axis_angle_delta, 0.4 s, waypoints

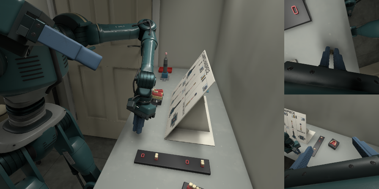R 412 -164 420, 71 43 -56, 62 -75 21, 110. L 347 159 30, -11 -17 -98, -94 35 4, 12. Base. Camera 603 -406 504, -34 82 -45, 93 38 -1

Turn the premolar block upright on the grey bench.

right position: 0.0 0.0 0.0
left position: 0.0 -0.6 0.0; rotation: 0.94 -0.34 0.00 18.0; gripper: 0.0
base: 0.0 0.0 0.0
